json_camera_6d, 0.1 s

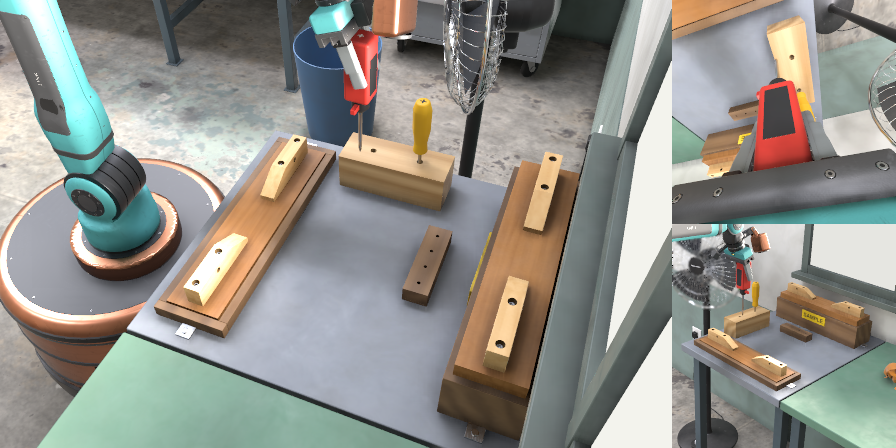R 45 -232 965, 35 75 57, 43 -67 61, 42. Camera 800, -3 -68 -73
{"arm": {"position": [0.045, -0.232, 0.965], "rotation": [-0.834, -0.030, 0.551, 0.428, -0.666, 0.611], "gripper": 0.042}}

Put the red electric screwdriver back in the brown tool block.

{"arm": {"position": [0.068, -0.248, 0.981], "rotation": [-0.847, 0.000, 0.532, 0.388, -0.685, 0.617], "gripper": 0.032}}
